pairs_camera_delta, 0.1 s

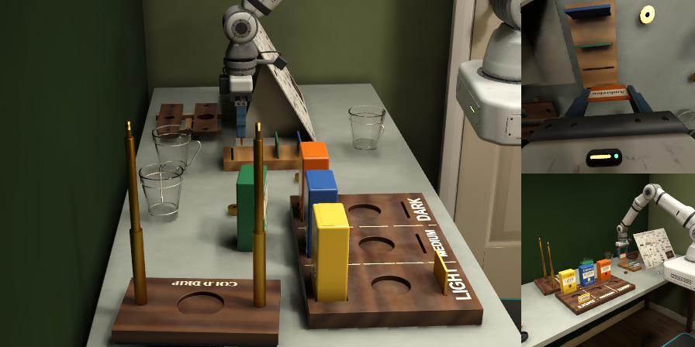R -44 -104 1748, 0 92 39, 5 39 -92, 69. Base. Camera 685, -1 -92 -39

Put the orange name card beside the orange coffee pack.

position x=+45 y=+2 z=-43 rotation rx=+0.0 ry=+0.2 rz=-0.5 grip=-8 | base forward=+0 left=+0 turn_left=+0.0
